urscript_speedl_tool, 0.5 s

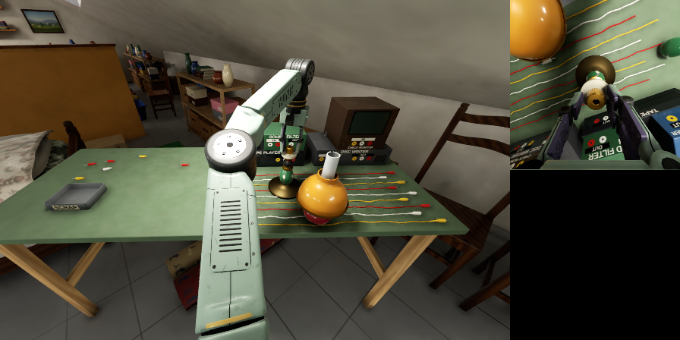R 129 333 615, 0 100 0, -93 0 36, 40. Base. Camera 1308, 0 58 82, 100 0 0

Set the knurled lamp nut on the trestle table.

speedl(in_tool([0.000, 0.000, 0.001, 0.00, 0.00, 0.03]), a=5)
rq_move(171)
set_base([0.000, 0.000, 0.000])
